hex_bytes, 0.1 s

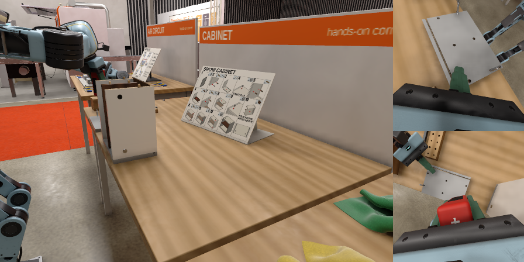R -405 177 1077, 18 93 31, 86 1 -51, 42. L -421 347 1267, -7 74 -67, -99 2 12, 0. Base. Camera 1139, 0 33 94, 100 -1 0

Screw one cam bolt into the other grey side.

7FB7FF810800800800B5D800800800800800800FFF800800800
